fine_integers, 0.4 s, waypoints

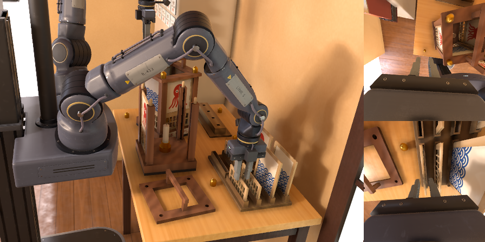R 527 -296 95, 0 0 -100, 100 -7 0, 24. L 382 383 363, 1 0 -100, 0 -100 0, 20. Base. Camera -10 -1144 756, 32 84 -44, 94 -32 6
52720,-29622,9495,-22977,-21383,30,2369,38200,38314,36350,-31397,-4,-90,2041,0,0,0

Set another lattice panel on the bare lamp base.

52771,-29579,8210,-22895,-21497,-5,2370,38194,38363,36334,-31447,-14,-68,2140,4,-8,0
